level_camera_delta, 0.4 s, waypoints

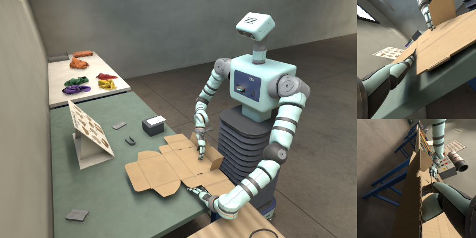R 91 783 951, -22 97 -11, 7 -10 -99, 79, tips 11 -7 104, 18 85 105, 4 85 106. L 74 822 635, -20 95 23, 63 31 -71, 25, tips 47 -87 62, 23 -121 81, 3 -129 85. Base. Camera 1576, -2 50 87, 100 4 0

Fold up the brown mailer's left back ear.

R499503500500500500498t504503501i500501500m499500500 L499500501500500500501i499500500m500499500
